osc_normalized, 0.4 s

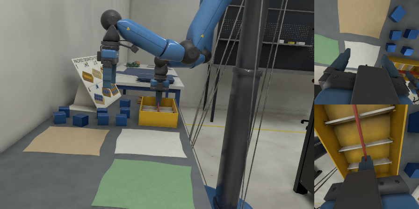R 313 -17 865, 0 2 -100, 100 1 0, 3. L 511 342 1021, 0 0 -100, 0 -100 0, 94. Base. Camera 347 1302 1193, -2 -97 -25, -100 0 7

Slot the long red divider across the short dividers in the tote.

[0.001, 0.001, -0.017, 0.000, 0.000, 0.000, 0.99, 0.000, 0.000, 0.000, 0.000, 0.000, 0.000, -1.00, 0.000, 0.000, 0.000]
